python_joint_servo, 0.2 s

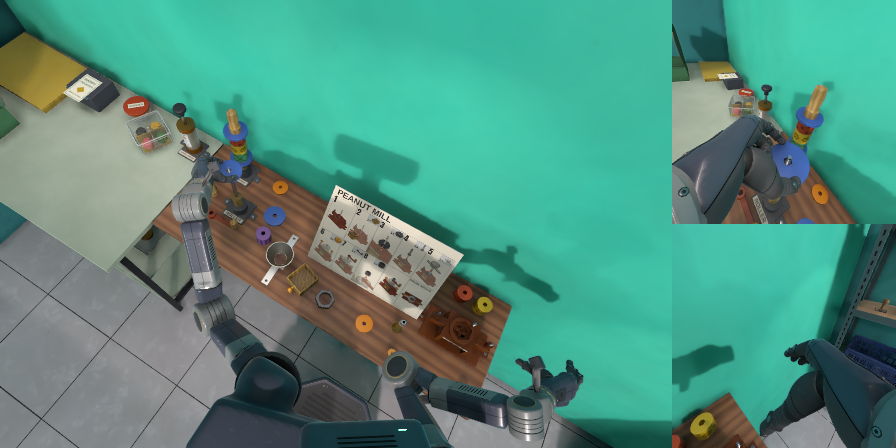R joints -34 60 54 128 -43 -89 8, 472 -338 263, 58 10 -81, 42 -88 19, 96, tips 15 -12 123, 21 106 124, 4 106 125, -13 107 122, -28 104 102. L joints 71 60 -21 76 37 -75 49, 503 656 261, 70 -21 -69, -29 -96 -1, 36, tips 15 -12 125, 15 -82 126, 6 -45 63, -10 -42 56, -22 -42 51. Torso joints 528. Base. Camera 78 141 1245, 41 14 -90, 50 -86 9
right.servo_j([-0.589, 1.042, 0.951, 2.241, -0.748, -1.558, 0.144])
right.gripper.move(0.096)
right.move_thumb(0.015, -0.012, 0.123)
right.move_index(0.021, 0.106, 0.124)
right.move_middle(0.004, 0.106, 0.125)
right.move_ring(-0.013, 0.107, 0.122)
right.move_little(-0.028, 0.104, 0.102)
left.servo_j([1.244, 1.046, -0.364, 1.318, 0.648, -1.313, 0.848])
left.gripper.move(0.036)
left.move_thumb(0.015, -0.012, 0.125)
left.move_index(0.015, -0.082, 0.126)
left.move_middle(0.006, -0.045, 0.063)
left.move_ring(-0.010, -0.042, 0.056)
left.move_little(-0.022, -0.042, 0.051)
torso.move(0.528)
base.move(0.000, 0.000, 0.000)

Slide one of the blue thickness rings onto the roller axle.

left.servo_j([1.246, 1.009, -0.366, 1.324, 0.641, -1.289, 0.833])
left.gripper.move(0.021)
left.move_thumb(0.015, -0.026, 0.123)
left.move_index(0.016, -0.069, 0.124)
left.move_ring(-0.011, -0.042, 0.056)
